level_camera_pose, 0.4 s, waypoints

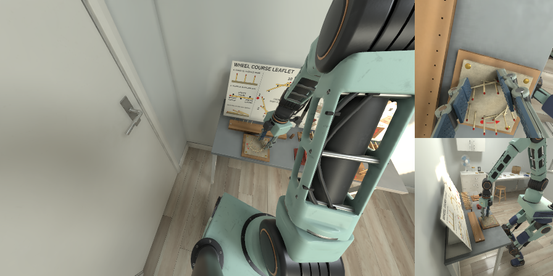R 294 607 370, 0 100 0, 29 -1 -96, 46. Camera 649, 0 84 54, 100 0 0
R573652342500600500529499404046

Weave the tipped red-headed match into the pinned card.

R573652342500600500529499404061
